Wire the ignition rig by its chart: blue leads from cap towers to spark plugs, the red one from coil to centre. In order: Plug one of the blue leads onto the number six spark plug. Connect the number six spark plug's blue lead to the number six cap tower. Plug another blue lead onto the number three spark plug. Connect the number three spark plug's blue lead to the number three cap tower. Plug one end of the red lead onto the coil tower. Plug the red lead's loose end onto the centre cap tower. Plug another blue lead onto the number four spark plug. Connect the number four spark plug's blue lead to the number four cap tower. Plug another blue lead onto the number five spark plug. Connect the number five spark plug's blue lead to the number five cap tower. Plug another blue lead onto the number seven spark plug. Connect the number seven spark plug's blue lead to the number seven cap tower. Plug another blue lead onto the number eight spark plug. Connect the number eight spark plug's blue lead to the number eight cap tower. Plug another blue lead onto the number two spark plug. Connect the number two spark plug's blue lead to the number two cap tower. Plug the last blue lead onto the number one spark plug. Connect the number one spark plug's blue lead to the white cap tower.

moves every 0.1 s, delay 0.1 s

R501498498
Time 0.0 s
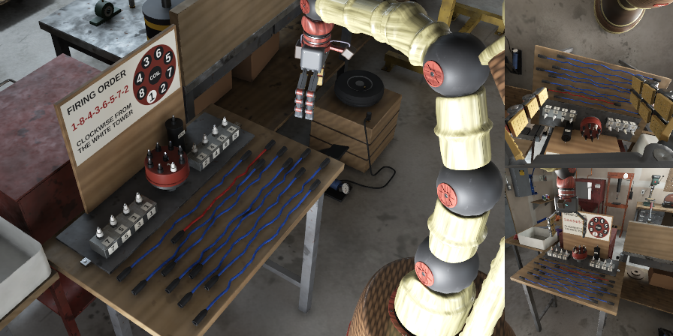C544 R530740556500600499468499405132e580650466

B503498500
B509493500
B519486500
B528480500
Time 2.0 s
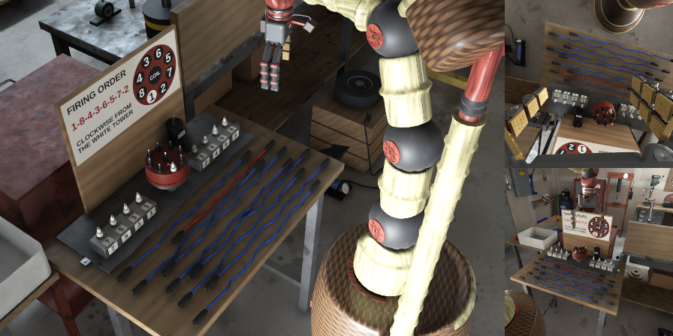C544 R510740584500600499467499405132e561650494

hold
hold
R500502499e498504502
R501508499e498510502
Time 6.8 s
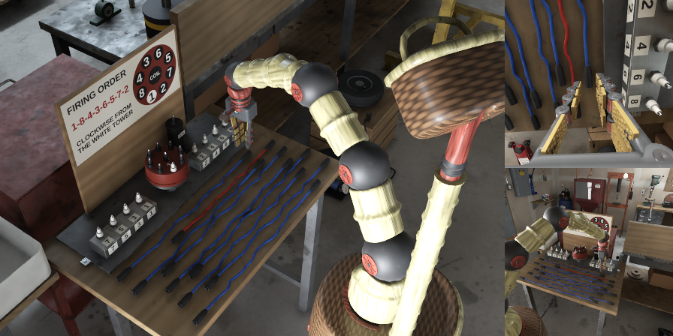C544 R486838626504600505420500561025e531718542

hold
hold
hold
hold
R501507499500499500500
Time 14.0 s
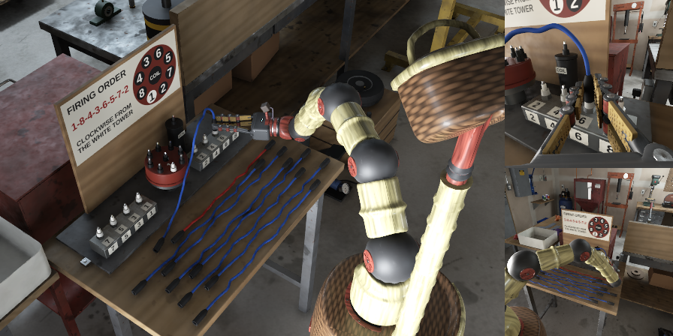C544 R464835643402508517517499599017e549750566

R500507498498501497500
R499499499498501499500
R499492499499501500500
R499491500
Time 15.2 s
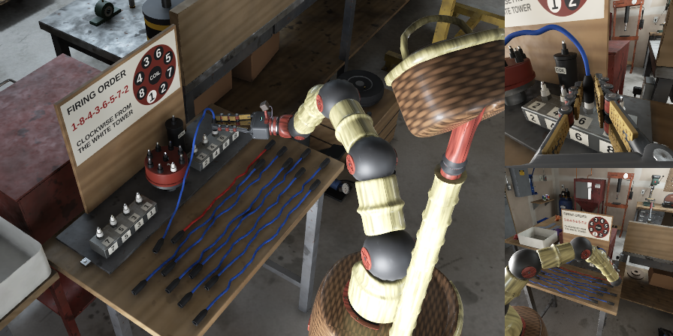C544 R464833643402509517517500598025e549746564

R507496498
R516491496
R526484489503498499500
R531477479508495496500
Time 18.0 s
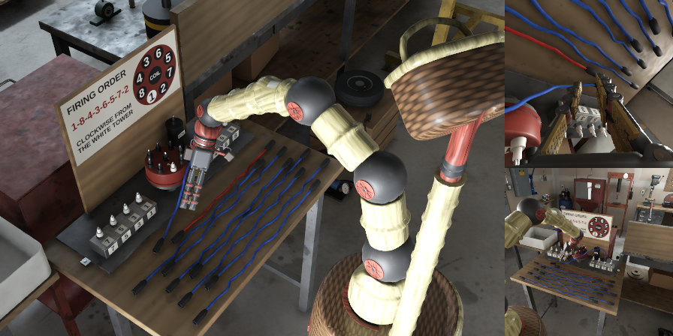C544 R443832552476590463523468408025e523711516

R474506475516461503500
R473506475516461503500
R474505476516462503500
R475505476514463503500
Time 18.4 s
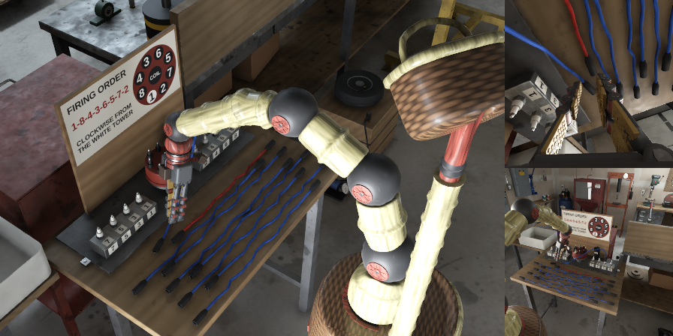C544 R432835542490596476570489429025e514713508

R479504480512469502500
R485503486508477501500
R491500492505487501500
hold
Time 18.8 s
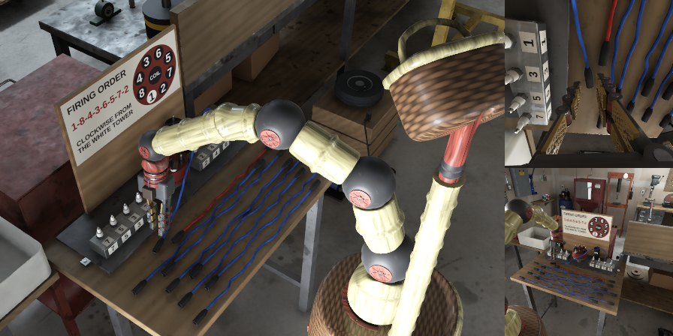C544 R423837535496599488593499463025e509715503

hold
R502499501500500500500
hold
hold
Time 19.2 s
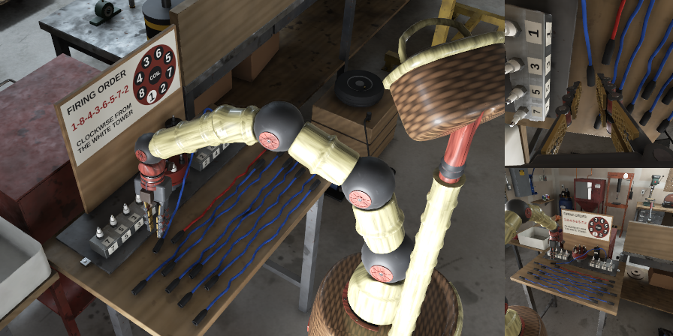C544 R423837534496599488593500464025e508715502

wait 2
R502498500
hold
R502499501
hold
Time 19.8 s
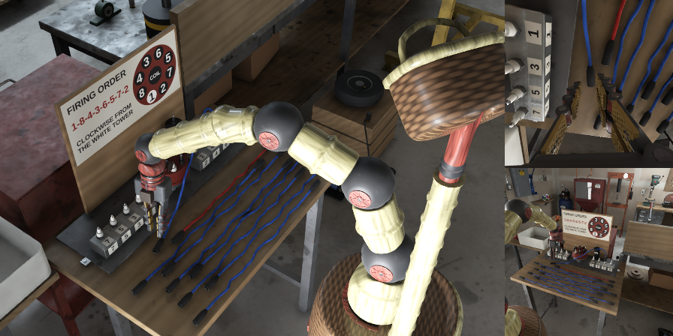C544 R423838534496599488593500464025e509715502

hold
hold
R501507499
R501516498
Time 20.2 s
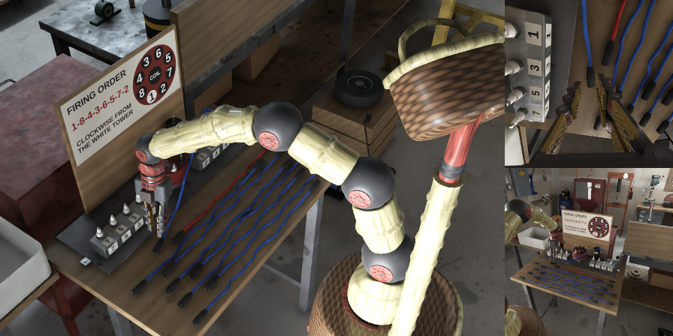C544 R423838535495599488593500464025e508715503

R502526496
R501529496
R502527497
R501520498
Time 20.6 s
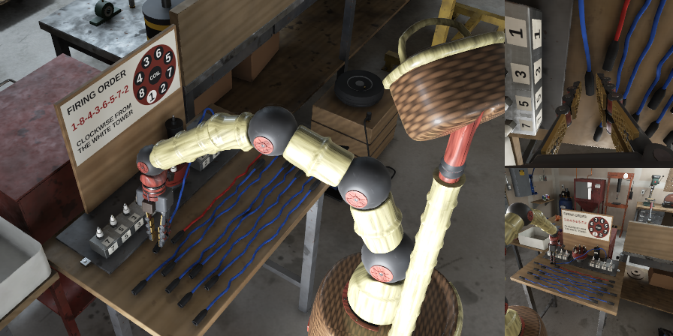C544 R424850533496599488593499464025e505720504

R501509499
hold
hold
R501498500500500501475
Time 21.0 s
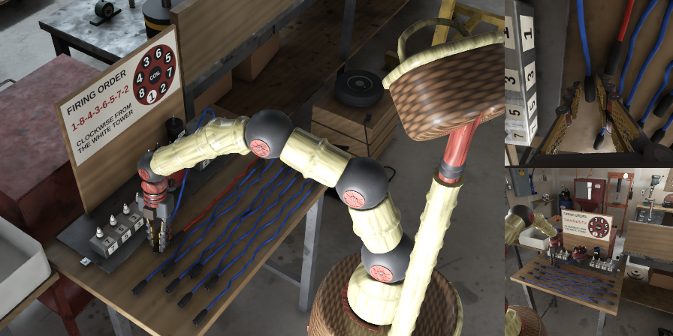C544 R424853533496599488593500464025e504721504

hold
hold
hold
hold
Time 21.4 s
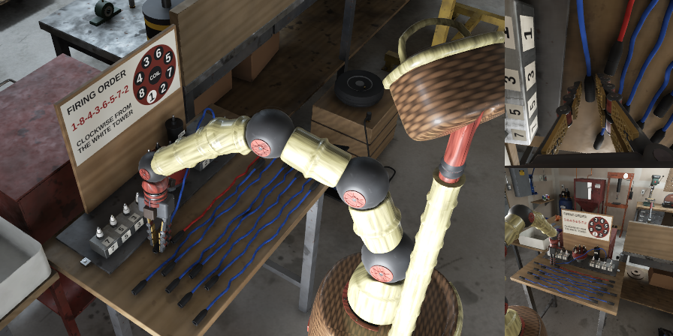C544 R424853533495599488593500464018e504721504

hold
hold
hold
hold
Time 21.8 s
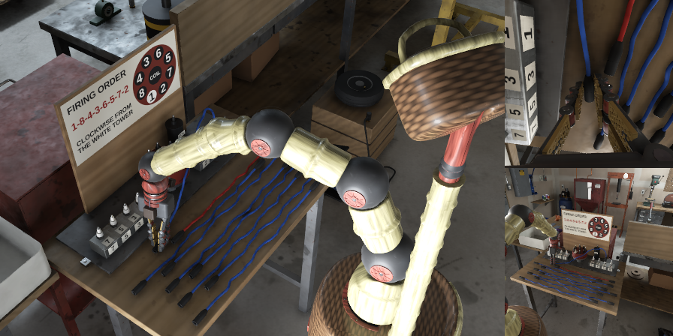C544 R424853533495599488593500464017e504721504

hold
R501497500
R501488500
R502476501501500499500
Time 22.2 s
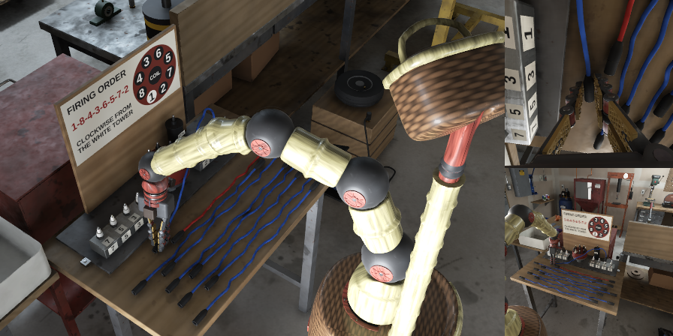C544 R424852533495599488593500464017e505721504

R502459504504499499500
R502447509509498498500
R501442519519496496500
R502446527527494494500
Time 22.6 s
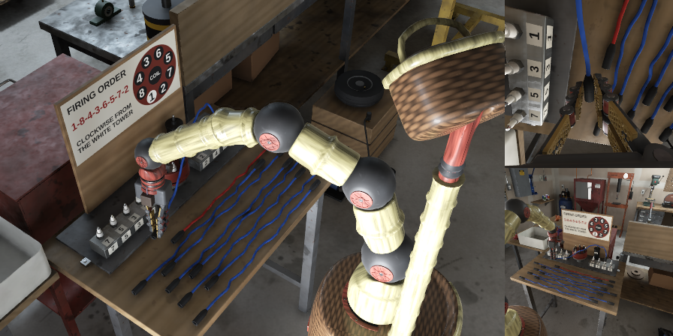C544 R424831538499600506595503468017e510712499

R502454533534493494500
R501459537537493495500
R501463540539492496500
R501464542539491497500
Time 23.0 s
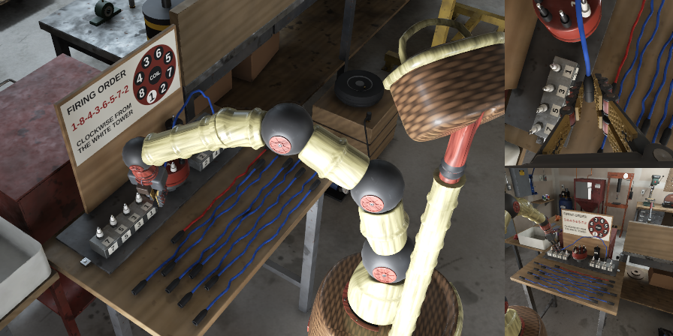C544 R425817552502588547598508479017e513707490

R501467543539489498500
R501470544539486498500
R500475546538483498500
R499481547535480499500
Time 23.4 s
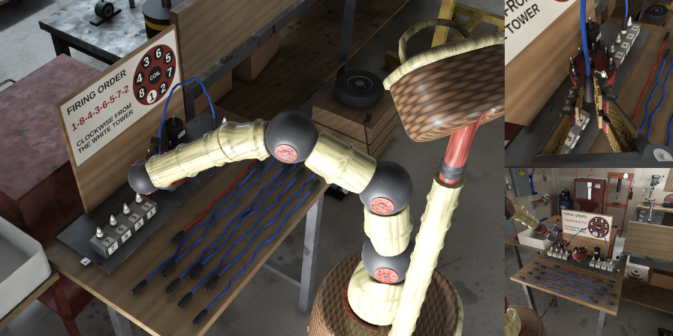C544 R425805569492553584599510503017e515709487

R499488549531477500500
R499494551527475501500
R499502551521475501500
R497509549515476501500
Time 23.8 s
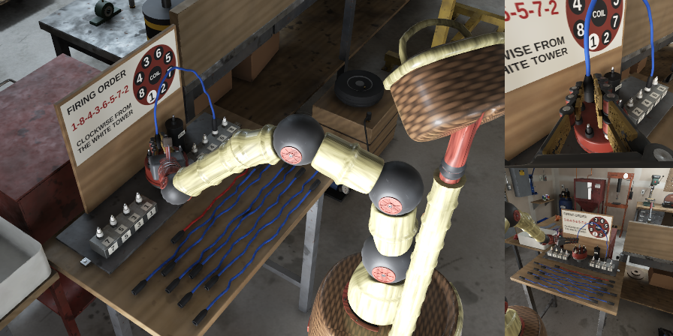C544 R424802590463519591593503537017e520717495

R496515538509483501500
R495518524
R496513509
hold
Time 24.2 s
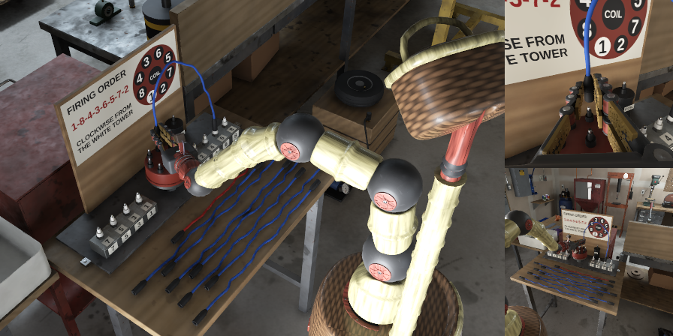C544 R421808601450512586586501551017e520725503

R502499499
hold
hold
hold
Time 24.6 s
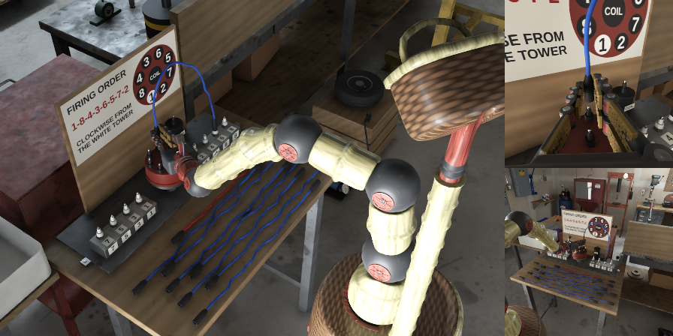C544 R422808601450512586586501550017e520725503

R498505500498499498500
R497511500497498496500
R497514500
R499515500499499499500
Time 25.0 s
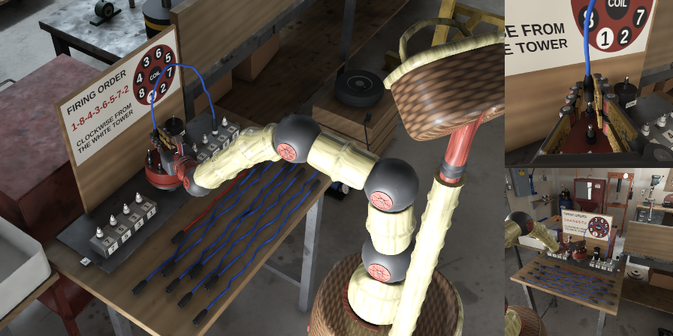C544 R420813602449516584586499552017e519726504

R501515499
R502515499499500500500
R501520499497500498500
R501524498496499497500
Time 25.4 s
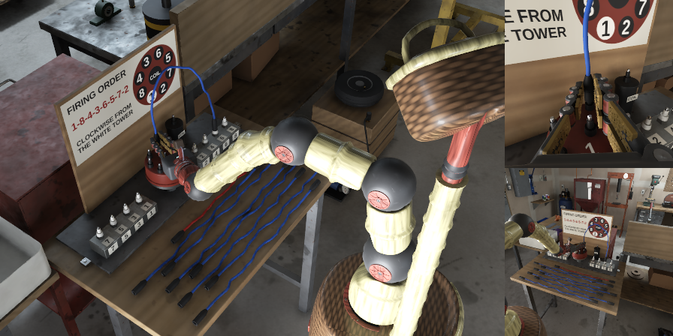C544 R421816601449516585586499551017e517728505

R502528498495499496500
R503533497494499496500
R503532497
R503528497
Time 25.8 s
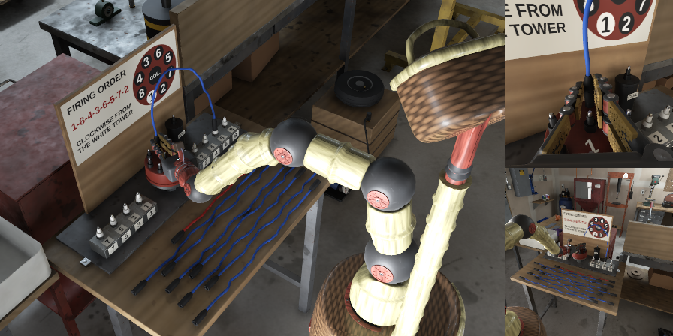C544 R421818601449515585586499552017e516730506

R502521498494499496500
R501513499496499497500
R501505499498500498500
R500498500499500499500
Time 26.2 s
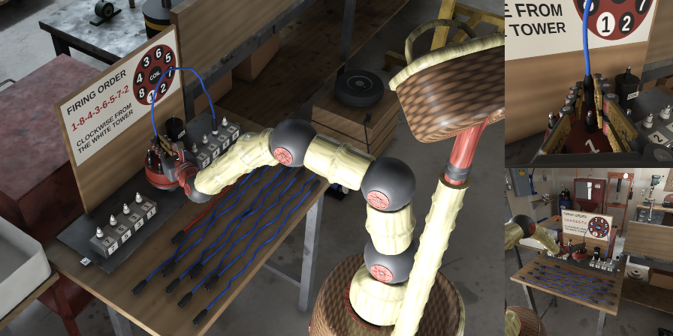C544 R421818601449516585586499552017e516729506

R500496500
hold
hold
R500496499500499500510
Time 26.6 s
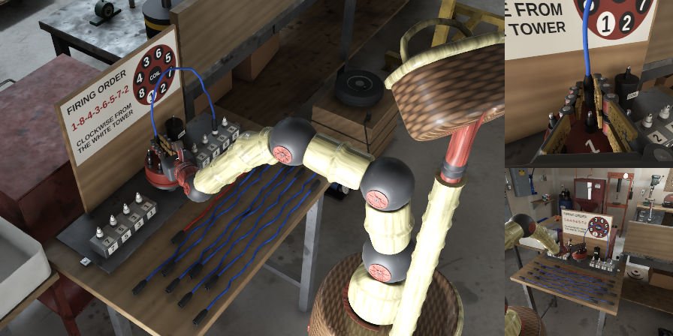C544 R421818601449517585586499552017e517728505

R500496499500499500508
hold
hold
hold
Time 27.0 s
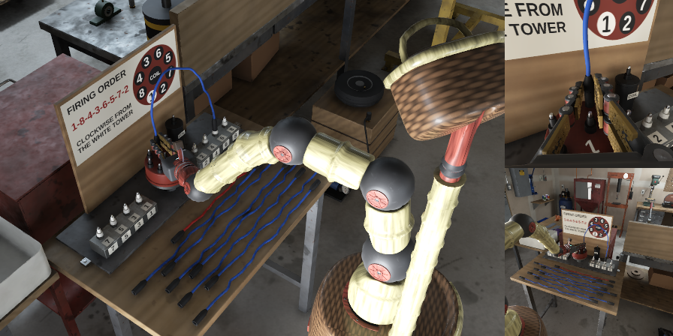C544 R420817601449517584585499552025e517728505

R501498500
hold
R504496495
R509493486
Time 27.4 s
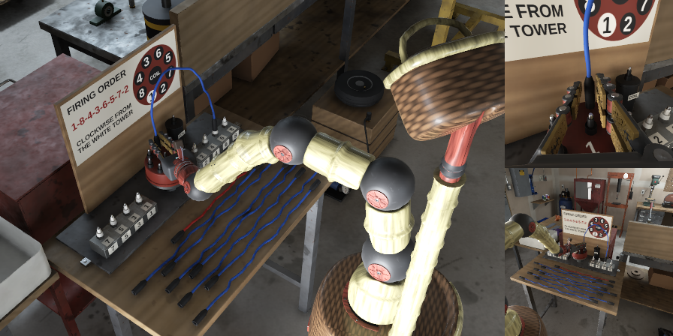C544 R421817601449517584585499552025e518727505

R517487473
R524483460
R523482449498504501500
R517483442495508502500
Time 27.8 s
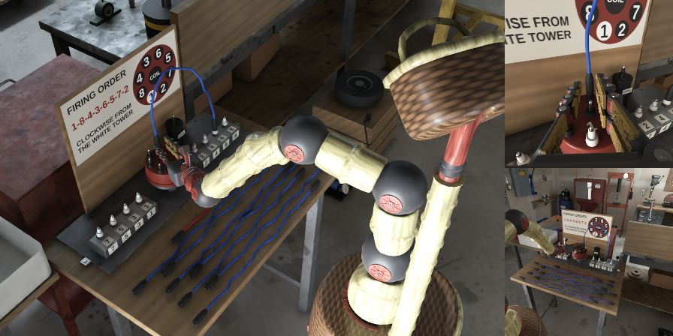C544 R430811584451518585587501550025e525719496

R505488439490514503500
R495492439485518504500
R489496439480520506500
R488499440476520507500
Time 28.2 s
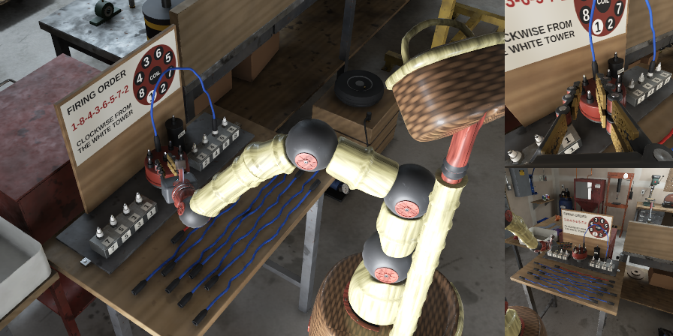C544 R428808562468531589595513530025e523712483

R489502442473520507500
R490508443470518506500
R490515445468517505500
R490520448467516505500
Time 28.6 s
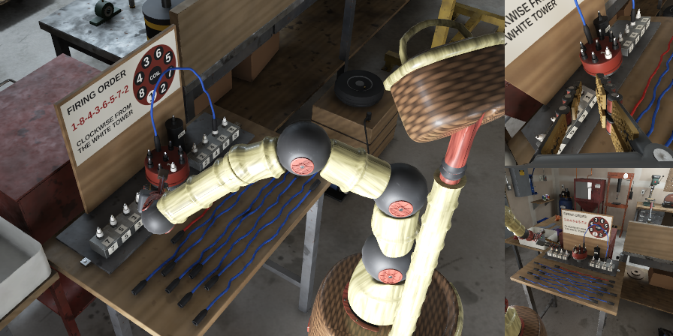C544 R424811539486562577596526497025e519706476

R489525449467515504500
R490529451466513503500
R491532452466512502500
R491533453466512502500
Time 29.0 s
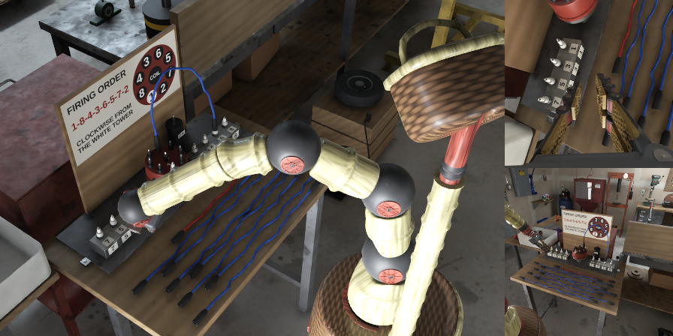C544 R420823519495589545592522467025e513706477

R491533454466512502500
R491531456467512502500
R492525463472510502500
R494518473479507501500
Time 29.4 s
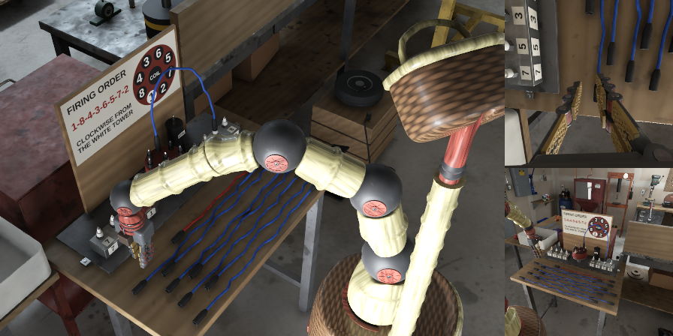C544 R416836501497600505584505446025e507710482

R497509484487504501500
hold
hold
hold
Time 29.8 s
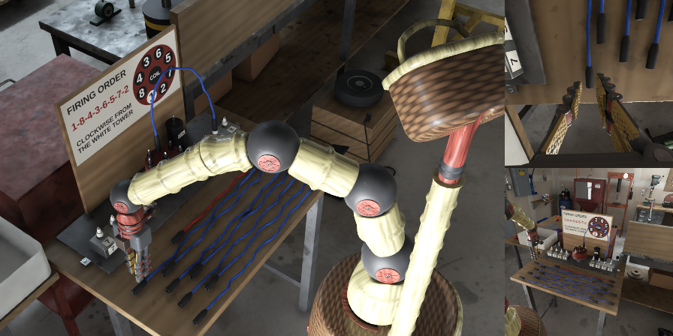C544 R415838497496600494582500443025e505712484

hold
hold
hold
R501499501
hold
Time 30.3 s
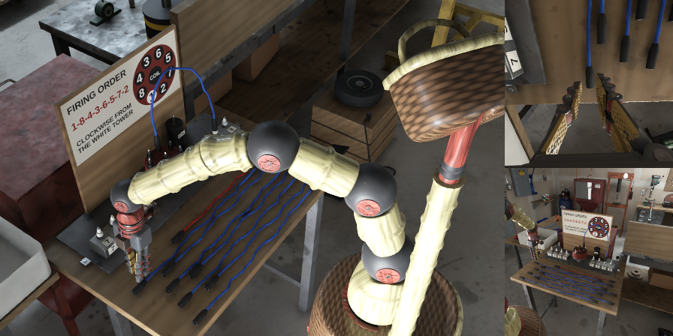C544 R415839497496600494582500443025e505712484

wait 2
R501507500
R501516500
R501526499500501500500
R500528499
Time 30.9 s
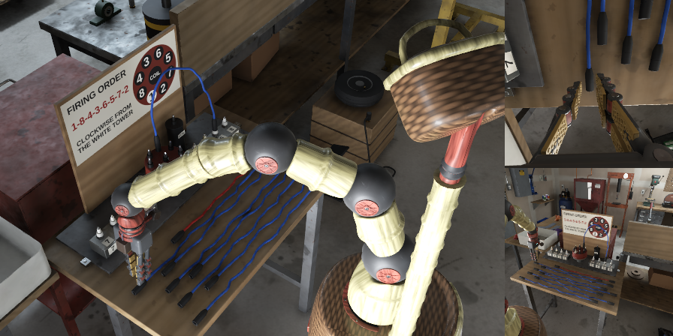C544 R414846497496600494582500442025e503715484

R502526499
R501519499
R501508500
hold
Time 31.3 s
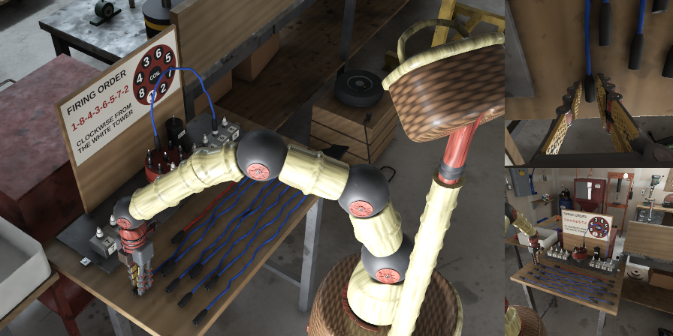C544 R414853497496600494582500442025e499719485

hold
hold
R501499500
hold
hold
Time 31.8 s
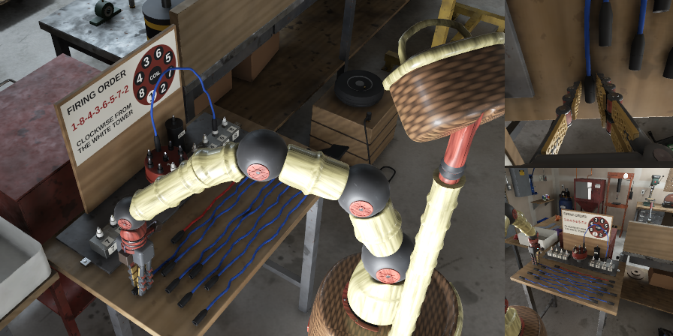C544 R414854496496600494582500442025e499719485

hold
hold
R501498500500500500475
hold
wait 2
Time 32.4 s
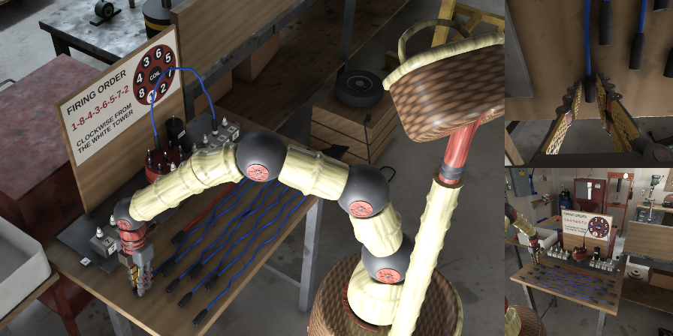C544 R414854496496600494582500442025e499719484

hold
hold
hold
hold
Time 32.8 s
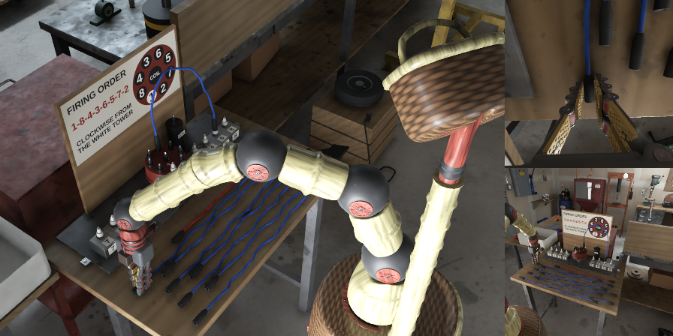C544 R414854496496600494582500442017e499719484

hold
hold
hold
hold
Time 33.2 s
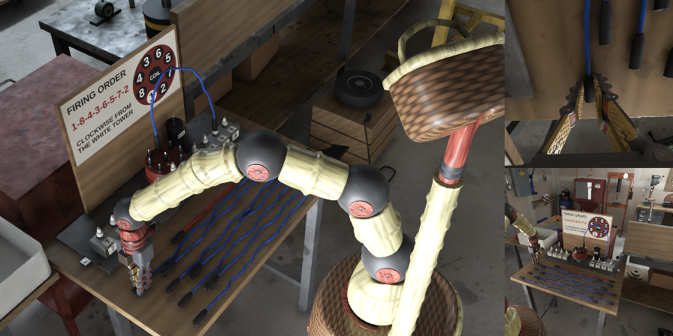C544 R414854496496600494582500442016e499719484

R502493501
R502484502
R500474508506496499500
R497468518516491497500
